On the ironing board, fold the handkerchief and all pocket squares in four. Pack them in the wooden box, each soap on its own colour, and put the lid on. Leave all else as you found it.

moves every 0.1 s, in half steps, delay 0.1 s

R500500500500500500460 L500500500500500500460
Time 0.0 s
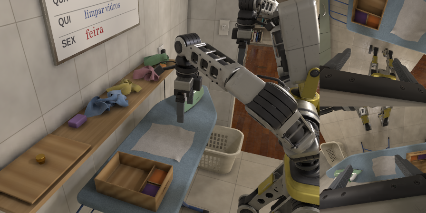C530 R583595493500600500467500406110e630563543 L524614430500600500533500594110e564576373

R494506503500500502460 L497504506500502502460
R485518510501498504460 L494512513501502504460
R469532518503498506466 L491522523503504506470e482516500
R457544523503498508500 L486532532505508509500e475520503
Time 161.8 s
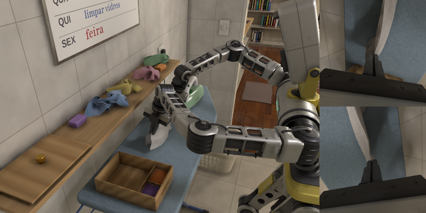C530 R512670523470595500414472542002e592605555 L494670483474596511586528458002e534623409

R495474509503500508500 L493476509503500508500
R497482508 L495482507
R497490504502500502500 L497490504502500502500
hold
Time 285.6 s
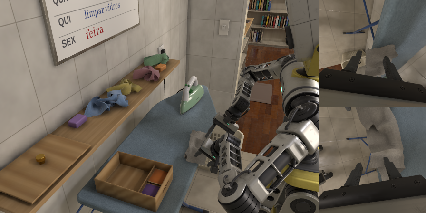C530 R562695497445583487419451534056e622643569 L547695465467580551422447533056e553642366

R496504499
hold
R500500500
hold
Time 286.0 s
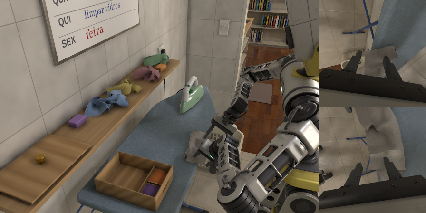C530 R561696497445583487419452534056e621643569 L546696466467580551422447533056e553642367

R500500500500500500495 L498500500500502500495
R500500500
R500498500500500500495 L500498500500500500495
hold
R500500500500500500495 L500498500500500500495
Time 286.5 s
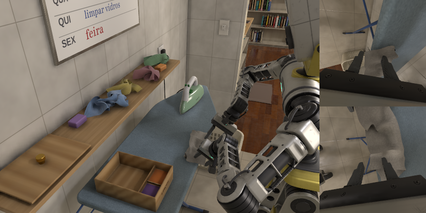C530 R561696497445583487419452534046e621643569 L546696465468580551422447533046e553642367

L500500500
R500500500500500500495 L500500500500500500495
hold
R500500500500500500495 L500500500500500500495
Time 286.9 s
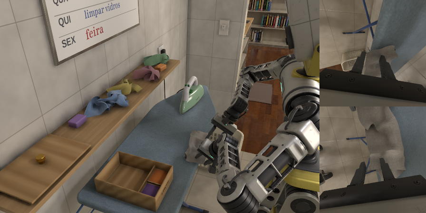C530 R561696497445583487419452534036e621643569 L546696466468580551422447533036e553642367

hold
R500500500500500500495 L500500500500500500495
hold
R500500500500500500495 L500500500500500500495
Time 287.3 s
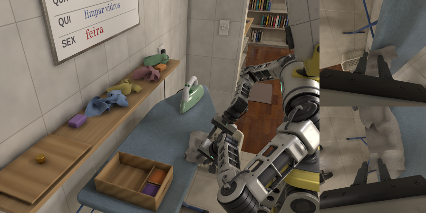C530 R561696497445583487419452534026e621643569 L546696466468580551422447533026e553642367

hold
R500500500500500500495 L500500500500500500495
hold
R500500500500500500495 L500500500500500500495
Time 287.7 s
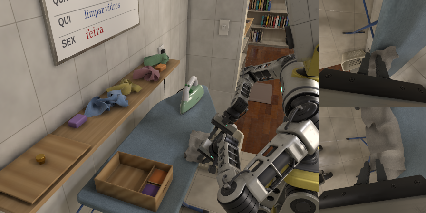C530 R561696497445583487419452534016e621643569 L546696466468580551422447533016e553642367

hold
R500500500500500500497 L500500500500500500497
hold
R500500500500500500497 L500500500500500500497
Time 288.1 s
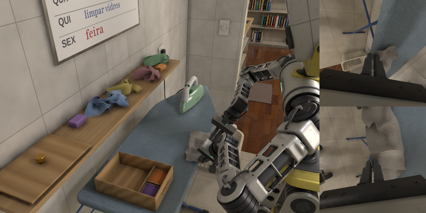C530 R561696497445583487419452534007e621643569 L546696466468580551422447533007e553642367

hold
hold
R500498500
R500496502500500500497 L500498500500500500497
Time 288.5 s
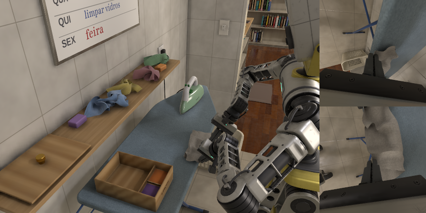C530 R561696497445583487419452534002e621643569 L546696466468580551422447533002e553642367

R500496502 L500496500
R500496500 L498494500
R500496500500502500505 L498494500500500500505
R500496500
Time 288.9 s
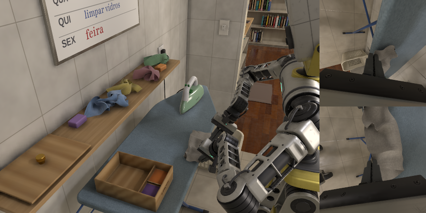C530 R561695497445583487419452534002e621643569 L546695466468580551422447533002e553642367

R500496500 L500498500
L500498500
hold
hold
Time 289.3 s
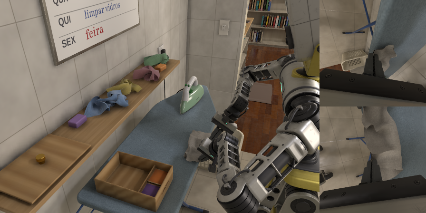C530 R561694497445583488420452534002e621643569 L546694465468580551422447533002e553641367

R501492504 L500492502
R501482510500498498500 L500482502498500498500
R500472514499498496500 L500470502499500496500
R502464516499500494500 L500462500497500494500
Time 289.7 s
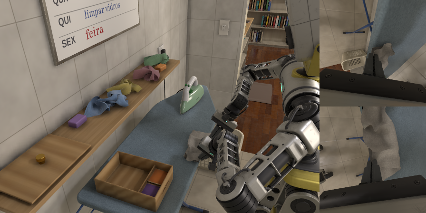C530 R561692499446583487419452534002e621641570 L546692466468580551421448533002e552641367

R503456521499500494500 L500456500497500492500
R503452521499500496500 L500454502495500491500
R503452521499500496500 L499452504495498493500
R505452521 L503452504497498496500
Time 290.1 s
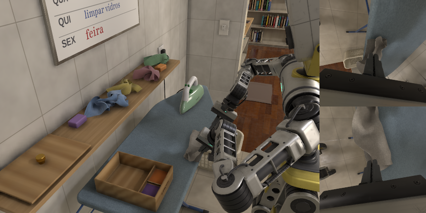C530 R562682503449585486417456535002e623635574 L545682466473583548419454535002e549636368

R505452521501500496500 L503450504497500496500
R505450521e510460515 L503450506497500496500
R505450521500500498500 L503452506496498497500
R506452519500500498500 L503452508496498497500
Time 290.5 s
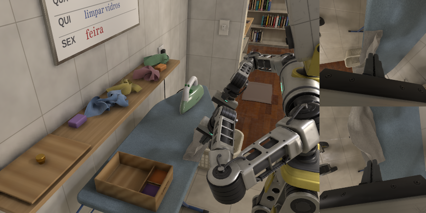C530 R563671507451586486416458534002e625627577 L546671467475585546417457535002e545631371

R506452517501502496500 L503450508496498497500e479468523
R506450517501502496500 L503450506496500497500
R508448515501502496500 L505450507494500497500
R510448513501500496500 L507448507495498495500
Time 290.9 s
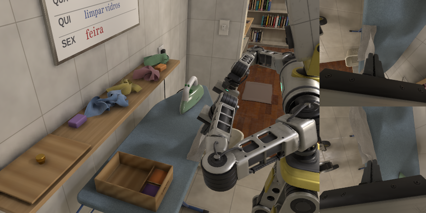C530 R565660511453587487416460535002e628620579 L547660468476587543416460536002e541625376

R510450513501500494500 L507448509497498496500
R510450513501502494500 L509448509497500496500
R513450512501502492500 L511450508497500496500
R515452512499500492500 L513452508495498495500
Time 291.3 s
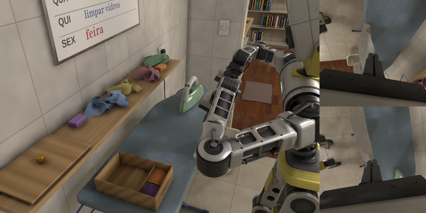C530 R567649514456589488414463536002e629614581 L549649470479589540414463536002e538619382

R519458511497500492500 L517458506495498491500
R523464507495500489500 L522464505495500489500
R522472505497500492500 L520472503497500492500
R516480502499500494500 L516480500499500494500
